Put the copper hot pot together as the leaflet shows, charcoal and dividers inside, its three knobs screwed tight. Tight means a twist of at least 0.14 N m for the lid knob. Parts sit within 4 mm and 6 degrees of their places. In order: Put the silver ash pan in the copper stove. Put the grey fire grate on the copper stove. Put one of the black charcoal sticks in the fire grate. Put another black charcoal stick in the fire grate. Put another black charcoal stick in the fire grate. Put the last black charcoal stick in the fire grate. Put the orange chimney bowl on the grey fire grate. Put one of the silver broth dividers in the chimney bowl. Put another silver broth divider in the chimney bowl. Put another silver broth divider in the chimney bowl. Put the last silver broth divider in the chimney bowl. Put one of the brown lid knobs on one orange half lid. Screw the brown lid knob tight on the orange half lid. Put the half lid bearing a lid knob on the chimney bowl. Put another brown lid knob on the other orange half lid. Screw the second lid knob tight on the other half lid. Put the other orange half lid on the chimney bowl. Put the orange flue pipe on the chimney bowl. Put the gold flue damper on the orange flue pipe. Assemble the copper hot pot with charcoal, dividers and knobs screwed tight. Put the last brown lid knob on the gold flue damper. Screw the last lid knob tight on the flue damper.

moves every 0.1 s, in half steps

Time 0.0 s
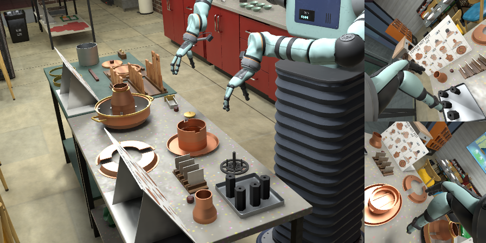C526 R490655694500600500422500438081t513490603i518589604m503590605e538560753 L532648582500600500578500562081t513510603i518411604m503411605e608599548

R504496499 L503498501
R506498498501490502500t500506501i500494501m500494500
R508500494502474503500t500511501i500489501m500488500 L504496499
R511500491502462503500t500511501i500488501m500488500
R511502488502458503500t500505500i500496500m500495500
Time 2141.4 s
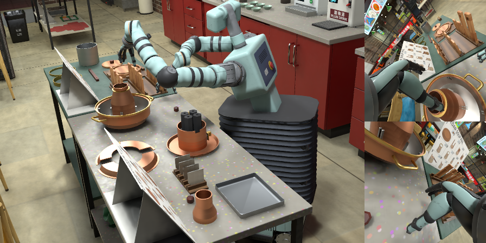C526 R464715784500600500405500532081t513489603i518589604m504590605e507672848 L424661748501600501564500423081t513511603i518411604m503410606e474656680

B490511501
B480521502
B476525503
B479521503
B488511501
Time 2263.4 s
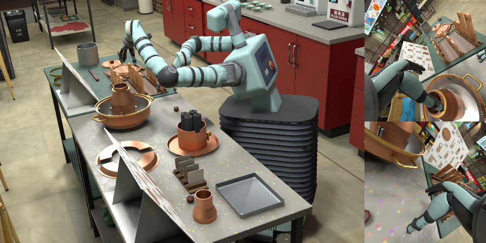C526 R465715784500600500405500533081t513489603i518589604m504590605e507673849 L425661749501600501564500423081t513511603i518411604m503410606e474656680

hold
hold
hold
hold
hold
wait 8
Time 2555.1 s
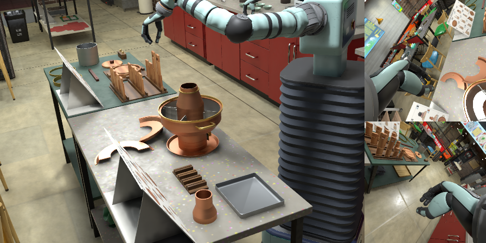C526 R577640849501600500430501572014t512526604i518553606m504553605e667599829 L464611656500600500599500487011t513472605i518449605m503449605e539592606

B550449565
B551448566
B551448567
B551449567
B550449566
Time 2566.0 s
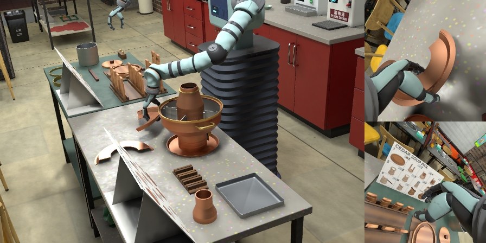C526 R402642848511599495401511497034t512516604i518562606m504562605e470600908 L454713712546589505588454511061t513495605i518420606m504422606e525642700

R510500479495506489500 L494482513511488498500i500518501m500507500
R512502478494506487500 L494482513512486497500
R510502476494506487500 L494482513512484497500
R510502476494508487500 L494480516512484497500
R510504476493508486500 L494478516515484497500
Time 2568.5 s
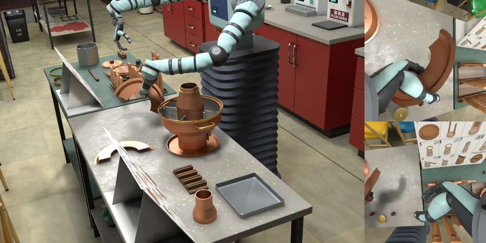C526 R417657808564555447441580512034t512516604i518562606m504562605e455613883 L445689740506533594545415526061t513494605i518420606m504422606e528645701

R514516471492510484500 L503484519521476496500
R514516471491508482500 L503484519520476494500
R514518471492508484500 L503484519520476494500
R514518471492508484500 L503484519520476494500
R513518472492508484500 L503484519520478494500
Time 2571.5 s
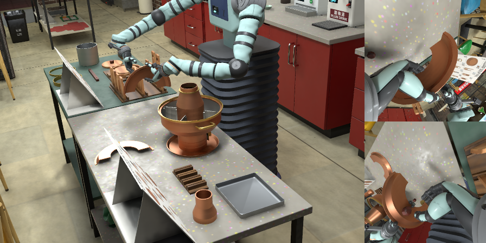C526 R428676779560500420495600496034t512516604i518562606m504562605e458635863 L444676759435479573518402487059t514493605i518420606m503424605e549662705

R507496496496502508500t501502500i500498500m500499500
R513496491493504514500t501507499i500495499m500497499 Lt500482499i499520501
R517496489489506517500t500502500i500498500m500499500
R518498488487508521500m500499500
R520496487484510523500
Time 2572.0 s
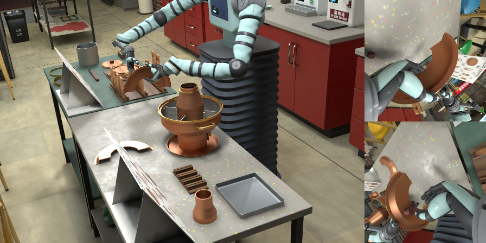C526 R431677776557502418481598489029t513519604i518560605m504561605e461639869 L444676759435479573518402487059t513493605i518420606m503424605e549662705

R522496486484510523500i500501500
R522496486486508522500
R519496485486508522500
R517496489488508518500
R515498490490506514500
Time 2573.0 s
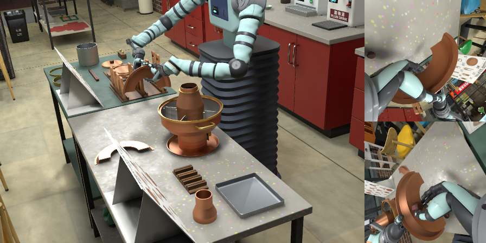C526 R438676767548501412457587477030t513518604i518561605m504561605e468646874 L444676759435479573518402487059t513493605i518420606m503424605e549661705

R510496486
R509496489
R508496490
R507496493
R507498496t500502500i500497500m500497500
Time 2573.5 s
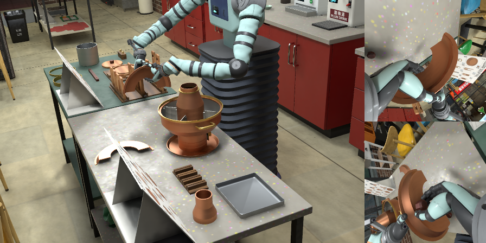C526 R440676764548501412457587477030t513518604i518561605m504561605e467647872 L444676759435479573518402487059t513493605i518420606m503424605e549661705

R503500498t500504500i500495500m500495500
R502500499t500504500i500495500m500495500
Rt500504500i500494500m500495500
Rt500499500i500499500m500499500
Rt501508498i499494498m500498499
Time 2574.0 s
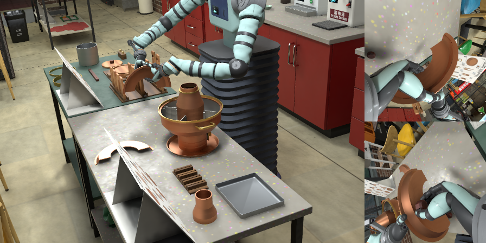C526 R440677764548501412457587477022t513521604i518556606m504556606e467647871 L444676759435479573518402487059t513494605i518420606m503424605e549661705

Rt502517495i499489496m500495498
Rt502523492i499486495m500493497
hold
Ri499485495m500492497
hold
L503498501t500487500i499515501m501503500
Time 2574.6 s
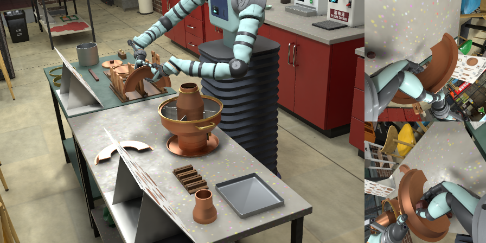C526 R440677764548501412457587477019t512524604i517555605m503555605e467647871 L444676759435479573517402487059t513494605i518420606m503424605e549661705

Lt500496500i500505501m500501500
L501498502t500501500i500499500m500499500
L501498502i500499500m500499500
Lt500501500i500499500m500498500
Lt500501500i500498500m500497500
Lt500506500i500497500m500492500
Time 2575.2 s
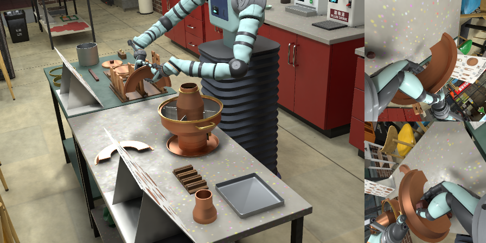C526 R440677764548501412457587477018t512524604i517555605m502555605e467647871 L444676759435479573518402487065t512497605i517416605m503422605e549662706

Lt501513498i500495499m500487500
Lt501513498i500496499m500491500
Lt500508498
hold
hold
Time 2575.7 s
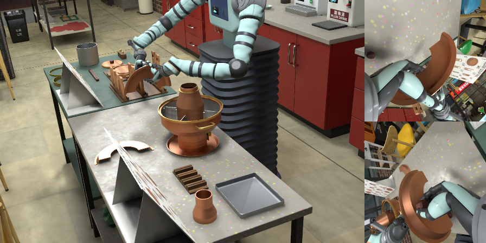C526 R440677764548501412457587477018t512524604i517555605m502555605e467647871 L444676759435479573518402487081t513510603i518411604m503411605e548662706

Lm501500500
hold
hold
hold
hold
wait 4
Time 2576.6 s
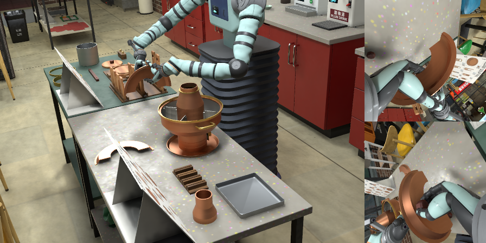C526 R440677764548501412457587477018t512524604i517555605m502555605e467647871 L444676759435479573518402487081t512510603i518411604m504411605e548662706

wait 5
Rt501520493m502492497
hold
hold
hold
hold
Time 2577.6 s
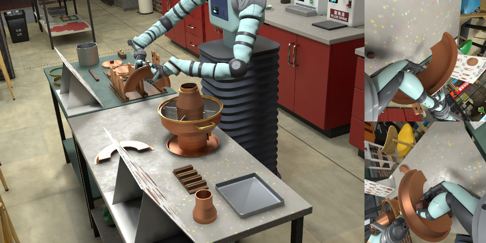C526 R440677764548501412457587477019t512524604i517555605m504555605e467647871 L444676759435479573518402487081t512510603i518411604m504411605e548662706

hold
hold
hold
Rt502519494i500486496
Rt502514496i500490497m500493498
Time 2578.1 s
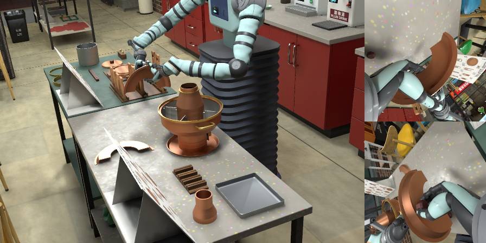C526 R440677764548501412457587477019t512524604i518554605m504556605e467647871 L444676759435479573518402487081t512510603i518411604m504411605e548662706

hold
hold
hold
hold
hold
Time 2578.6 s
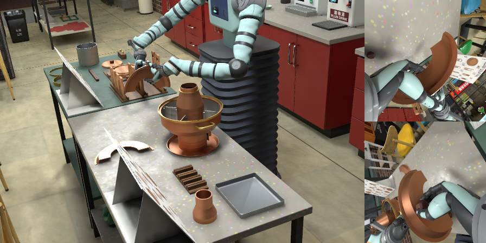C526 R440677764548501412457587477019t512523604i518554605m503555605e467647871 L444676759435479573518402487081t512510603i518411604m504411605e548662706

Rt502516495i499489496
hold
Rt502517495
Rm501493497
hold
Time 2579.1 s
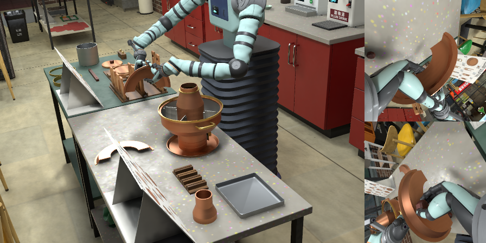C526 R440677764548501412457587477019t512523604i519554605m503555605e467647871 L444676759435479573518402487081t512510603i518411604m504411605e548662706

hold
L505498497
L512500492
L519502485
L525504476
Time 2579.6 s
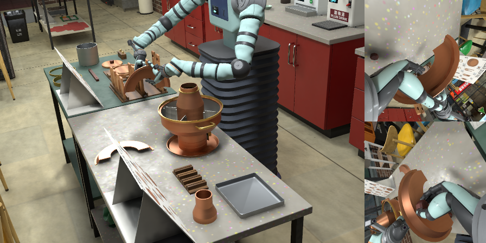C526 R440677764548501412457587477019t512523604i519554605m504555605e467647871 L446677756435479573518402487081t512510603i518411604m504411605e551662705

Rt503517495 L531506467
L536508464
L534500468
L529488478
R501496502502500496500 L526482485496504501500
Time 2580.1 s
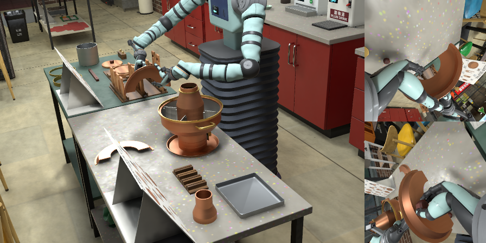C526 R440677764548501412457588478019t513523604i519554605m504555605e467647871 L455677748435479573517402488081t512510603i518411604m504411605e560660699

R501496502504500492500 L525478483489508502500
R501496502507500488500 L525474481484510506500
R502496499511500483500 L527472479482512505500
R502496499513502479500 L530470480481514503500
R503496501512500478500 L532470479479516504500
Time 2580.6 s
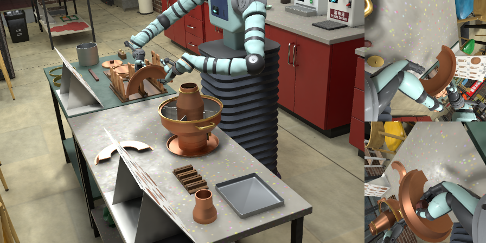C526 R440677763548501412471595486019t513523604i519554605m504555605e464643870 L462671742444490582520402502081t512510603i518411604m504411605e564653691

R501496502512500478500 L532468476477518506500
R501496502514500478500 L534466475476518507500
R504496502513500479500 L534466475476518507500
R503496501509500482500 L534466475474520508500
R501498502508500487500 L534466475473520506500
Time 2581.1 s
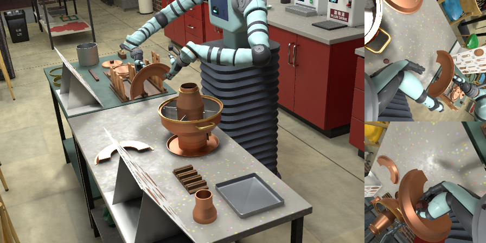C526 R440677763548502412490599497019t513523604i519554605m504555605e461640866 L472663735459508591529407522081t512510603i518411604m504411605e568641682

R501496502506500491500 L534466475471520507500
R501496502503500493500 L533466473471522507500
L533464473470522506500
L531466474468522507500
L529466476467522508500
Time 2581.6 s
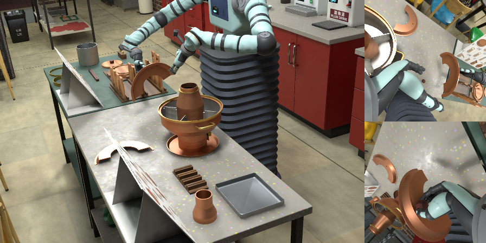C526 R440677763548502412494600499019t513523604i519554605m504555605e460639864 L481655727476534591541419541081t512510603i518411604m504411605e572627675

L528468477468522507500
R502496503 L526468478468524507500e508466490
L523470477467524508500
L522472478467522508500
L520472479468522507500
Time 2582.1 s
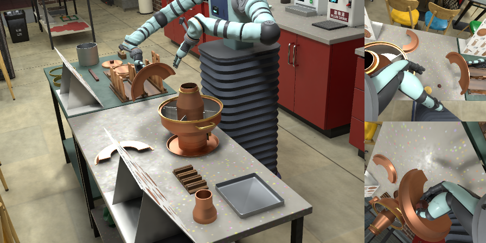C526 R440677763548502412494600499019t513523604i519554605m504555605e460639865 L488648720491560580557438553081t512510603i518411604m504411605e575616672

L520474479468524507500
Rt503517495m500493498 L517476482467524508500
L515478483467522508500
L513478484468522507500
Rt503514496i498490497m501494498 L512480485468522507500
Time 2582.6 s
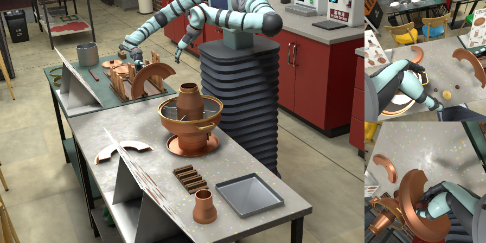C526 R440677763548502412494600499019t513524604i519554605m503555605e460639865 L492643713501581558573460555081t512510603i518411604m504411605e577607671

L512482485470520506500
L509484484471520507500
L508484487471520507500
L508484487471520507500
L507486488473518506500
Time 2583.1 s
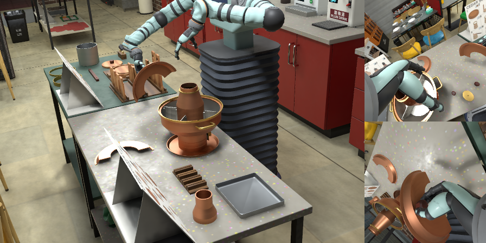C526 R440677763548502412494600499019t514523604i517555605m504555605e460639865 L494640708504594535584478549081t512510603i518411604m504411605e579602671

L506488491474518505500e500500500
Rt500514496 L505490489474516505500e500506500
L503490491477516506500e504500499
L504490492479514504500e504496499
L504490492479512504500e504498499
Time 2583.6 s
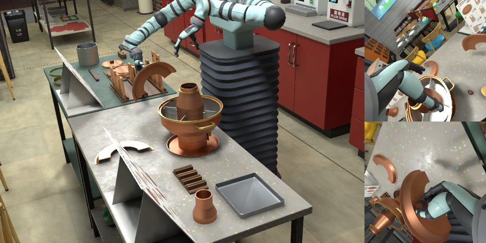C526 R440677763548502412494600499019t513523604i517555605m504555605e460639865 L494638704502599512592493539081t512510603i518411604m504411605e580601671

L506492494482512505500e506500501
L504492495483512504500
L502494496489508502500
hold
hold
hold
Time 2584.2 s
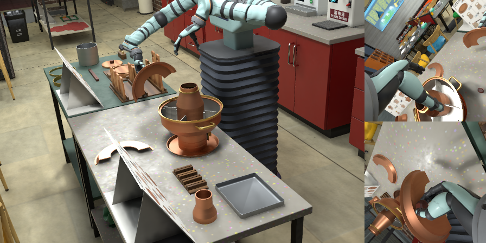C526 R440677763548502412494600499019t513523604i517555605m504555605e460639865 L495637702500600500595500531081t512510603i518411604m504411605e581601671

hold
hold
R501496504 L503496505
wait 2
Rt500515496
hold
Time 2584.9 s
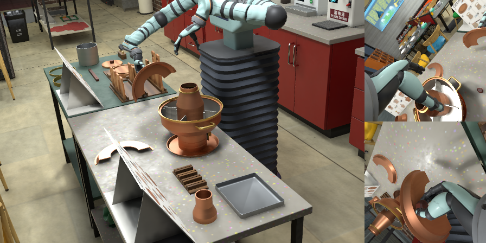C526 R440677764548502412494600499019t513523604i517555605m504555605e460639865 L495637702500600500595500531081t512510603i518411604m504411605e581601671

hold
hold
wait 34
Rt501515495i500491497
hold
hold
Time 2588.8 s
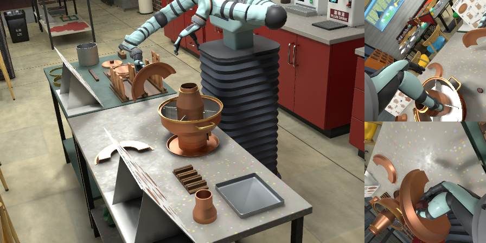C526 R440677764548502412494600499019t512524604i518555605m504556605e460639865 L495637702500600500595500531081t512510603i518411604m504411605e581601671

hold
R503496501502496506500
R503494501502492511500
R502494499503490512500
R502496499504488514500
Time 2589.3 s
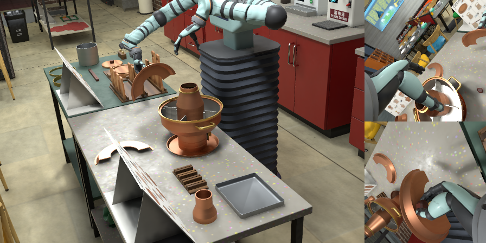C526 R440677763553508416486599501019t512524604i518555605m504556605e459637864 L495637702500600500595500532081t512510603i518411604m504411605e581601671

R502498499504488517500
R502496499502488518500
R503494498503486519500
R503494498506484520500
R503496498506484520500
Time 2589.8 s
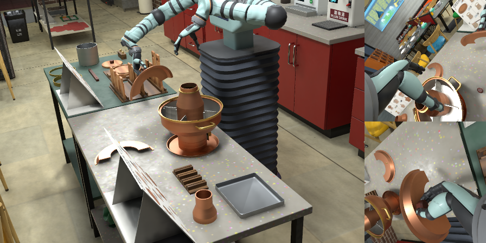C526 R441677763561522424468595502019t512524604i518555605m504556605e458634861 L495637702500600500595500532081t512510603i518411604m504411605e581601671

R503496498504482521500
R503494498503482522500
R503496498506482523500
R503496498507482524500
R503494498505480526500
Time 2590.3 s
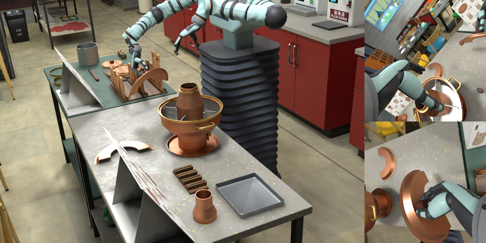C526 R441678762567540437448585499019t512524604i518555605m504556605e456631858 L495637702500600500595500531081t512510603i518411604m504411605e581601671

R503494498505480526500
R505494497505480526500
R505496497505480526500
R505494497505480526500i500491498m500492497
R506494498506480527500
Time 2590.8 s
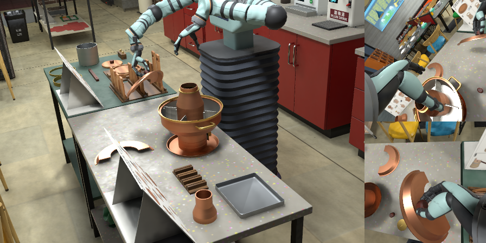C526 R442678761566558452431572492019t512524604i518554605m504556605e454627855 L495637702500600500595500532081t512510603i518411604m504411605e581601671

R504496499506480527500
R505496497505480526500
R505494497505480526500
R505494497506478527500
R505496497506478527500
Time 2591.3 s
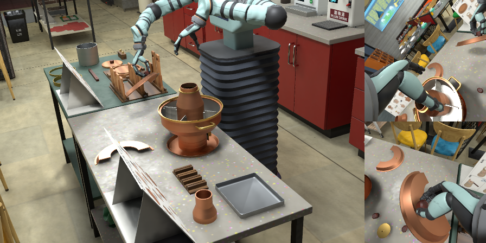C526 R443678760555578470416551479018t513524604i519554605m504556605e453625852 L495637702500600500595500532081t512510603i518411604m504411605e581601671

R508496497507480524500
R506496498507482524500
R506494498505480526500
R506496498505480526500
R508496497505482526500
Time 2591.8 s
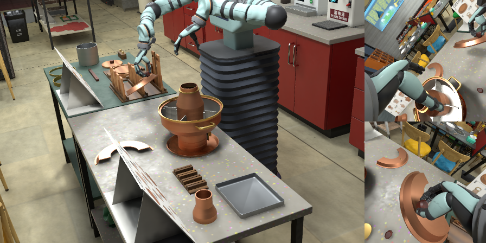C526 R444679759541590483412533466018t513524604i519554605m504556605e453623849 L495637702500600500595500532081t512510603i518411604m504411605e581601671

R508496497504482524500
R506496498506482523500
R504496499506482523500
R507496500504484521500t502514496
R507498500503484519500
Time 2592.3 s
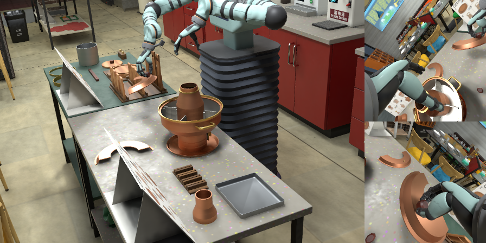C526 R445679758520598494414515451018t513525604i519554605m504556605e453622847 L495637702500600500595500532081t512510603i518411604m504411605e581601671

R506496501505486518500
R506496501505486518500
R504498499504486517500
R504496499503488515500
R504496499502490513500
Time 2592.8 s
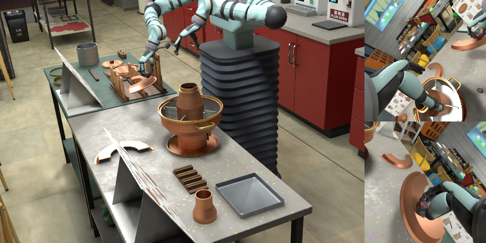C526 R445679758506600499419504442018t514525604i519554605m504556605e453622846 L495637702500600500595500531081t512510603i518411604m504411605e581601671

R506496501502492513500
R504496502
R501496502501498502500
hold
hold
hold
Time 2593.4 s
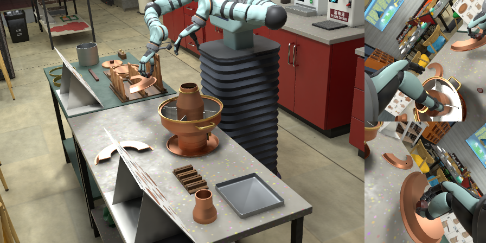C526 R445680757500600501421501438018t514525604i519554605m504556605e453622845 L495637702500600500595500531081t512510603i518411604m504411605e581601671

hold
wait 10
R502518503499500503500
R502542503502500506500
R501552502504500507500
R503554501504500507500t500514495i498491497m500491496
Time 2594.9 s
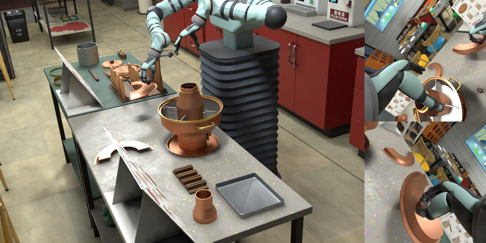C526 R445690757497600503421500438018t514525604i519554605m504556605e455627843 L495637702500600500595500532081t512510603i518411604m504411605e581601671

R504556502503500508500
R504556502503500508500t500516495i499490497m500490496
R504556502503500505500t501519494i499488496m501490496
R502554503503500505500t501520493
R501554502503500508500
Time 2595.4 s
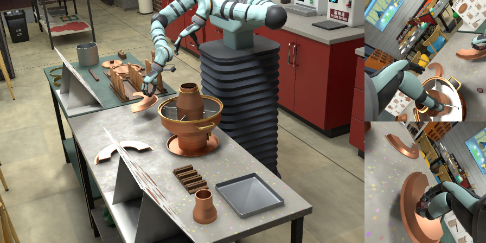C526 R445705757492599507421498438017t513525604i518553605m503556605e460636840 L495637702500600500595500532081t512510603i518411604m504411605e581601671

R503552501503500508500e520524479
R503546501e517518482
R502538503t500517494i500490497
R502532503t500513496i500493498m500492497
R501526502
